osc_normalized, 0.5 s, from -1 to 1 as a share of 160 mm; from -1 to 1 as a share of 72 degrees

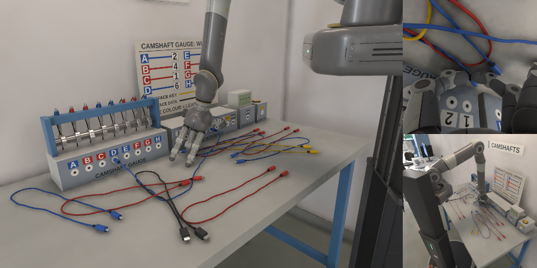R 525 -217 859, 27 -1 -96, 5 100 0, 4, tips 0 -14 158, 30 123 159, 0 12 160, -30 124 158. Base. Camera 230 698 1255, 25 -91 -33, -97 -25 -4

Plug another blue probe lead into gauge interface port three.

[-0.100, 0.061, 0.144, 0.000, 0.000, 0.000, 1.00, 0.000, 0.039, 0.004, 0.000, 0.000, 0.000, 0.000, 0.000, 0.000, 0.000, 0.000, 0.000, 0.000, 0.000, 0.000]
